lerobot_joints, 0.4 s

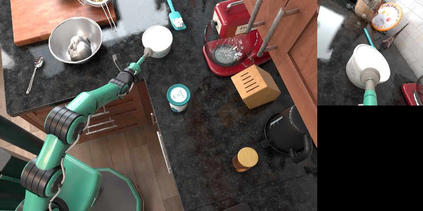R joints -94 49 9 81 0 -26 134, 9 760 89, -6 92 -39, 68 33 66, 40. Torso joints 724. Camera 430 207 1184, -22 30 -93, 87 49 -5
{"j1.pos": -93.8, "j2.pos": 49.3, "j3.pos": 8.8, "j4.pos": 80.6, "j5.pos": 0.0, "j6.pos": -25.8, "j7.pos": 134.2, "grip.pos": 100, "t1.pos": 724.3}

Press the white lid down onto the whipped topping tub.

{"j1.pos": -93.8, "j2.pos": 54.4, "j3.pos": 8.3, "j4.pos": 75.5, "j5.pos": -0.3, "j6.pos": -26.1, "j7.pos": 134.8, "grip.pos": 100, "t1.pos": 724.3}
